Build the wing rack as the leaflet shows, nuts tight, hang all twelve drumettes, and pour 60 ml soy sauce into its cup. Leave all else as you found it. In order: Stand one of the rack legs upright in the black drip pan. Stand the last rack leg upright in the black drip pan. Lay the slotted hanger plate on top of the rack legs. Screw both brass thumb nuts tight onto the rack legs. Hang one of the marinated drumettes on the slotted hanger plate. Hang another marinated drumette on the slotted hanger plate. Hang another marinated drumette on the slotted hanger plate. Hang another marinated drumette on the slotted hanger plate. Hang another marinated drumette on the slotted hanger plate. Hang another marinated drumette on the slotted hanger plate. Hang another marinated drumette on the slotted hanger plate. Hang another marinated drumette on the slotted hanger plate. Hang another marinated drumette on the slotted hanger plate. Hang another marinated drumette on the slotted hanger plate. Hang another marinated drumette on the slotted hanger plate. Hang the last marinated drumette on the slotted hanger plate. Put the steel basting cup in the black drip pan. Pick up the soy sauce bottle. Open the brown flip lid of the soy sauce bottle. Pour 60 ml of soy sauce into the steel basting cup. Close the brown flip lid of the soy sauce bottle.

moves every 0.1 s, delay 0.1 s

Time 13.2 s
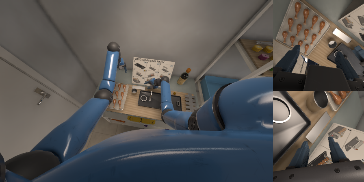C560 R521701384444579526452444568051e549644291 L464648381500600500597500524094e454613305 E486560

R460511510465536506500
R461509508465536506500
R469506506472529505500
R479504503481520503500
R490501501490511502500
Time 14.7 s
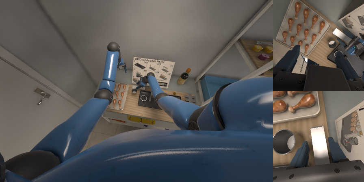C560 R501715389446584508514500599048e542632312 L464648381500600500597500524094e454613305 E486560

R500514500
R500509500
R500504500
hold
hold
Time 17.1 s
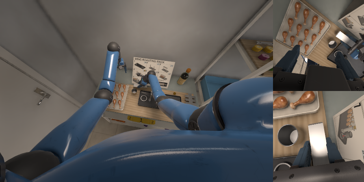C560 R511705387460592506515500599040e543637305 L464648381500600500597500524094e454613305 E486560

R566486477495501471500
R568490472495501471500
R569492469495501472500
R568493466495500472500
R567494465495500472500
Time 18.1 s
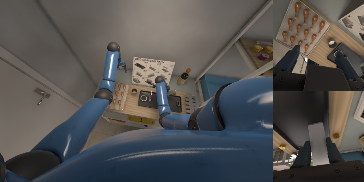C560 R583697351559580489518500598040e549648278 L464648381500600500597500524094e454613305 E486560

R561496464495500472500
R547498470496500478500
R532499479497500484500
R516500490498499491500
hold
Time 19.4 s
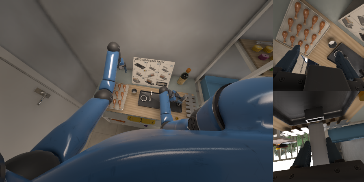C560 R605696337583554485518500598040e549650268 L464648381500600500597500524094e454613305 E486560

hold
R500504500
R499509501
R499510501
R500509500
R500505500
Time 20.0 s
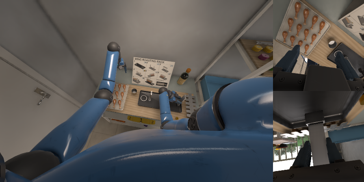C560 R605700338583554484518500598040e549650269 L464648381500600500597500524094e454613305 E486560

hold
hold
hold
R500505499
R500511499
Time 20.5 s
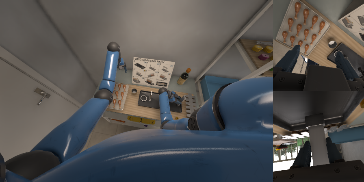C560 R605701338583554485518500598040e549650270 L464648381500600500597500524094e454613305 E486560

R500512500
R500510500500501500517
R500506499
hold
hold
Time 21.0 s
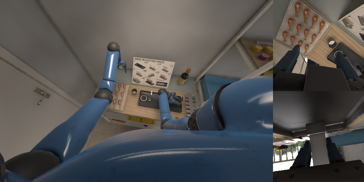C560 R605706337583554484519500598051e550649271 L464648381500600500597500524094e454613305 E486560

hold
hold
hold
hold
hold
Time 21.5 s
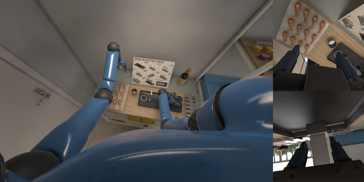C560 R605706337583554484519500598057e550649271 L464648381500600500597500524094e454613305 E486560

R496495501
R490490502
R482482503
R478474504501500501475
R484465503501500506500
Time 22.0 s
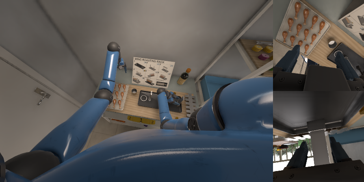C560 R599700339582554484519500598057e549649270 L464648381500600500597500524094e453613305 E486560

R496459500502500512500
R511453497503500516500
R524453495503500517500
R540466491503500517500
R552483489503500516500
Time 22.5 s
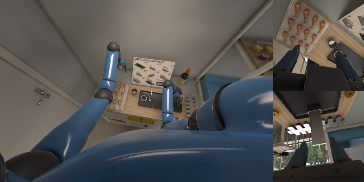C560 R604677338565575488518500598057e551650269 L464648381500600500597500524094e454613306 E486560

R557503488503500515500
R558519487502500514500
R554532487502500514500
R548541487503500514500
R540549486503500514500
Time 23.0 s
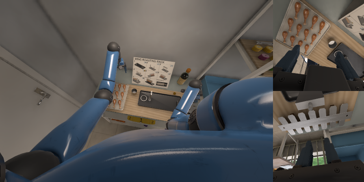C560 R633685331541591492518500598032e562648274 L464648381500600500597500524094e454613305 E486560

R532552486503500514500
R521545489502500512500
R510533493502500508500
R503518496501500504500
hold
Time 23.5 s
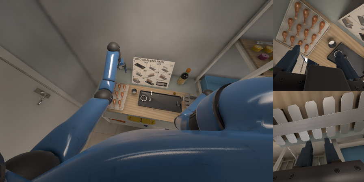C560 R646707325521598496518500598032e571645277 L463648381500600500597500524094e453613305 E486560

hold
hold
hold
hold
R500514501
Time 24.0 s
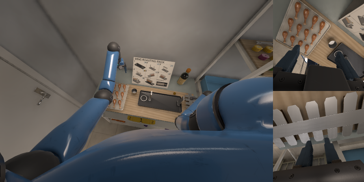C560 R646707325521598496518500598032e572645277 L464648381500600500597500524094e454613305 E486560

R499527501500499500500
R499525500
R500515500
R500507500
hold
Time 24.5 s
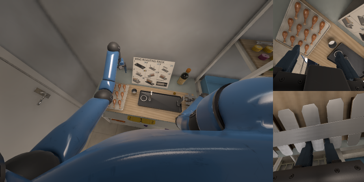C560 R646718325521598496517500598032e573645278 L464648381500600500597500524094e454613305 E486560

hold
R500499499500500500469
hold
R500500500
hold
hold
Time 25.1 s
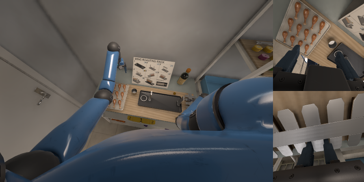C560 R646718325521598496518500598028e573645278 L464648381500600500597500524094e454613305 E486560

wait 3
R500494500
R500488500
R500481500
R499475501
R497462507500497501500
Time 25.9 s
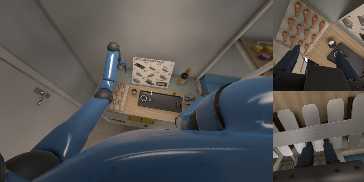C560 R645709326521598496517500599028e571645277 L463648381500600500597500524094e453613305 E486560

R493450513500493501500
R488444519501488500500
R481444522501483500500
R471447523500478500500
R462453524500473500500
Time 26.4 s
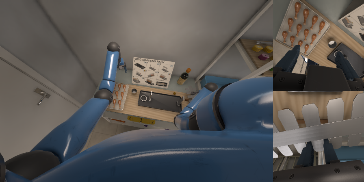C560 R637684335521598502490500600028e569645279 L463648381500600500597500524094e453613305 E486560

R453464523500468501500
R445474521500465501500
R440486517500466501500
R437494515500467501500
R436501513500467500500
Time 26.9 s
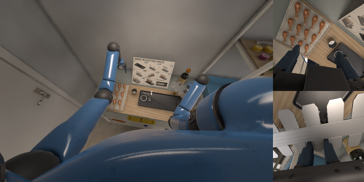C560 R608672346516598514434500575028e560648276 L464648381500600500597500524094e453613305 E486560

R436506511500468500500
R436509510500469501500
R438510509500469501500
R451509507499474501500
R466506506499481501500
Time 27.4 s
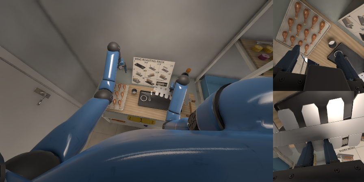C560 R576677352507598520404501528028e552650268 L464648381500600500597500524094e454613305 E486560

R482503504500490501500
hold
hold
hold
R500499499498499500500
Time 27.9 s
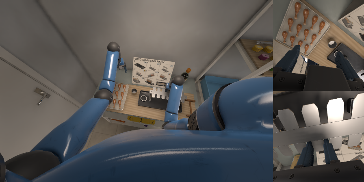C560 R572679353504598521402500519028e551650268 L464648381500600500597500524094e453613305 E486560

R500500499
R500501499
R500502498
R500503498
R500502499
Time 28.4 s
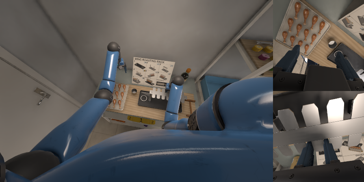C560 R572681353504598520402500518028e551650268 L464648381500600500597500524094e453613305 E486560

R499500499
hold
hold
R500498499499500500500
hold
R500502499
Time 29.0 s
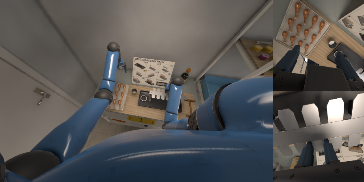C560 R572682353504598520402500518028e551650268 L464648381500600500597500524094e453613305 E486560

R500507499500500500510
R500505499500500500504
R499500499
hold
R500500499
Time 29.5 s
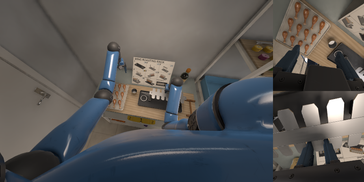C560 R572684353504598520402500518028e551650267 L464648381500600500597500524094e454613305 E486560

hold
hold
hold
hold
R500494500
R500488500
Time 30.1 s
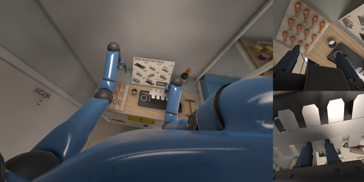C560 R572683353504598520402500518032e551650268 L464648381500600500597500524094e454613305 E486560

R500483500
R500481501500497499508
R503484505499483498500
R507490510498467497500
R514496518498458496500
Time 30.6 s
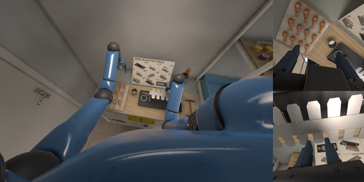C560 R573675355502598519400503493040e553649274 L464648381500600500597500524094e454613306 E486560

R520502525498455496500
R524507527498454496500
R524511525498454495500
R524516520498454495500
R523520516498453495500
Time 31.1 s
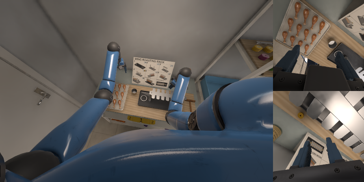C560 R584679367495599514435508425040e561644289 L464648381500600500597500524094e453613305 E486560

R522525512498453495500
R521529508498453495500
R520533502498453495500
R520536498499453495500
R520539495499453495500
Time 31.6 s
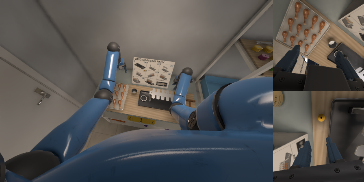C560 R596694372495600505518505402040e566640297 L464648381500600500597500524094e454613305 E486560

R519539493498454495500
R516531493498463496500
R511521494499474497500
R506510497500486498500
R501502499
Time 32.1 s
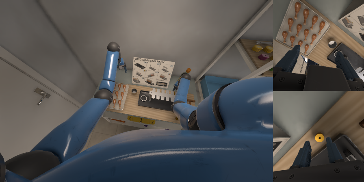C560 R604711369500600500576500435040e569638299 L464648381500600500597500524094e453613305 E486560

hold
hold
hold
hold
R500510500
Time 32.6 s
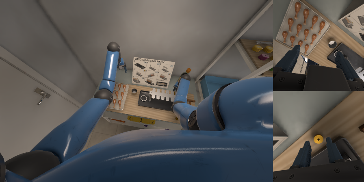C560 R604711369501600500577500436040e569638299 L464648381500600500597500524094e454613305 E486560

R500520499
R500521499
R501515500
R500508500
R500502500
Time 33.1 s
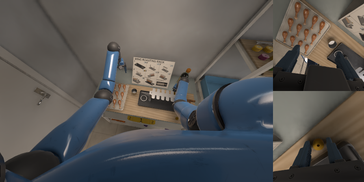C560 R605720369500600500577500436040e570637301 L464648381500600500597500524094e454613305 E486560

hold
R500499499500500501460
hold
hold
hold
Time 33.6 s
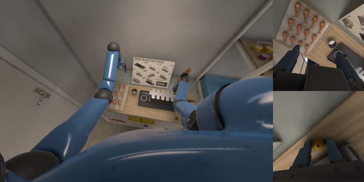C560 R605720369500600500577500436026e570637301 L464648381500600500597500524094e454613305 E486560

hold
hold
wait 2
R500488500
R498476501
R487468507502499500500
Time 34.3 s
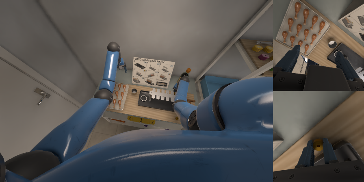C560 R604715369500600500577500436026e569638299 L464648381500600500597500524094e453613305 E486560

R474464514504497499500
R463463518504495499500
R456464518504495500500
R452466518505495500500
R452468517505495500500
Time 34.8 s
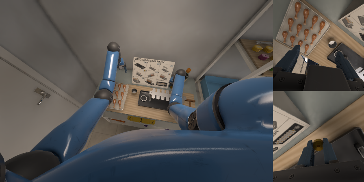C560 R584695378501600509581504442026e560641297 L464648381500600500597500524094e454613305 E486560

R452467516505495501500
R452466514505496501500
R453465513505496500500
R453464512505495500500
R453463512505495500500
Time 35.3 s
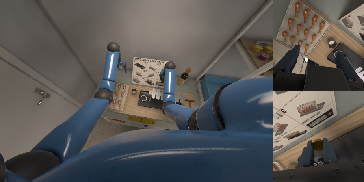C560 R558677386500598518586509450026e552641299 L464648381500600500597500524094e454613305 E486560

R455464511505495500500
R465472509504496500500
R476481506503497501500
R488490503
hold
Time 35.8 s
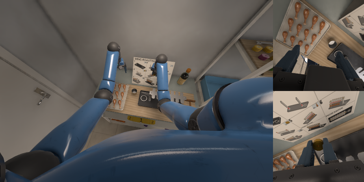C560 R541663390498597525589513457026e546639303 L464648381500600500597500524094e454613305 E486560

R500500500500500500500
hold
B499500499
B496496493
B490490481
